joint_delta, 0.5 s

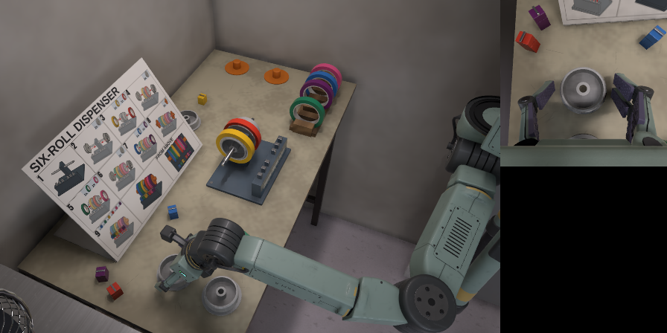R joints -105 78 76 85 98 69 9, 613 552 29, 54 14 -83, 24 -97 0, 95. Torso joints 611. Base. Camera 180 765 864, 45 -49 -74, -74 -67 -1

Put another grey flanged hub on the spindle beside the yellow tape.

R500500500500500500500446
